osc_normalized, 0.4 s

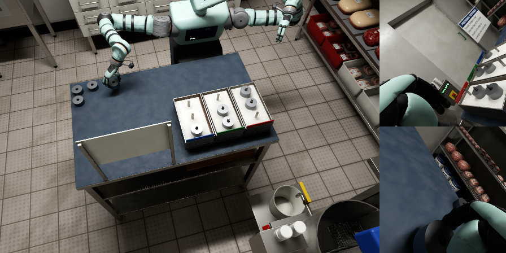R 413 -534 916, 0 0 -100, 43 -90 0, 48, tips 13 9 105, 18 70 105, 3 69 105. L 471 309 1118, 38 -21 -90, -78 45 -44, 24, tips 12 -21 105, 18 -57 105, 4 -57 105. Base. Camera 1411 -333 2075, -49 10 -87, 20 98 0

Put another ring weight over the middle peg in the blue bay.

[0.361, 0.293, 0.118, -0.006, 0.003, 0.030, 0.17, 0.000, 0.000, 0.000, 0.000, 0.000, 0.000, 0.000, 0.000, 0.000, 0.000, 0.000, 0.000, 0.000, 0.000, 0.000, 0.41, 0.000, 0.000, 0.000, 0.000, 0.000, 0.000, 0.000, 0.000, 0.000, 0.000, 0.000, 0.000]
